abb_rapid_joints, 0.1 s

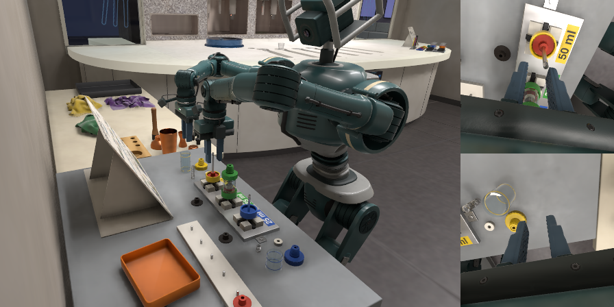R joints 110 81 -109 128 -87 89 -135, 337 -330 110, 0 0 -100, 2 -100 0, 26. L joints 109 -2 -102 97 -72 76 5, 340 -96 124, 0 0 -100, -100 -1 0, 26. Torso joints 391. Base. Camera 741 735 548, -44 -80 -41, -88 47 3
T_ROB_R: MoveAbsJ [110.3,81.1,-109.3,128.0,-87.2,88.7,-134.7], vmax, fine, tool0;
T_ROB_R: g_MoveTo 25.9;
T_ROB_L: MoveAbsJ [108.5,-2.2,-102.2,96.5,-72.5,75.6,5.1], vmax, fine, tool0;
T_ROB_L: g_MoveTo 26.4;
Set_torso [391.2];
Set_base [0.0,0.0,0.0];

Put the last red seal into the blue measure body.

T_ROB_R: MoveAbsJ [110.3,81.0,-109.3,128.0,-87.2,88.7,-134.6], vmax, fine, tool0;
T_ROB_L: MoveAbsJ [111.2,6.2,-100.9,101.0,-70.4,78.3,1.3], vmax, fine, tool0;
Set_base [-0.2,-0.1,0.0];
